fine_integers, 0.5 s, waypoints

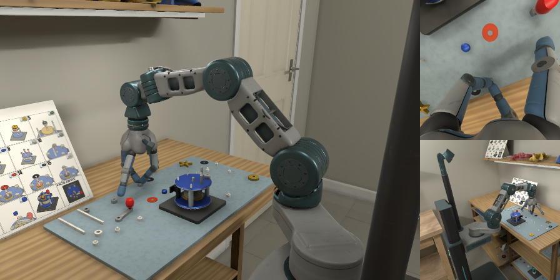R 648 -63 34, 1 0 -100, 94 35 1, 0, tips 0 -9 156, 116 0 145, 0 9 156, -116 0 145. Base. Camera -105 641 507, 55 -77 -32, -81 -58 2
64849,-6344,3415,17934,25723,40,0,0,-858,15595,11624,0,14457,0,880,15592,-11629,0,14452,0,0,0

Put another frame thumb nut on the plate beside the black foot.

64739,-6303,5041,17738,25874,26,0,0,85,15087,10509,0,15223,0,-702,14671,-10515,0,15218,-2,0,-4
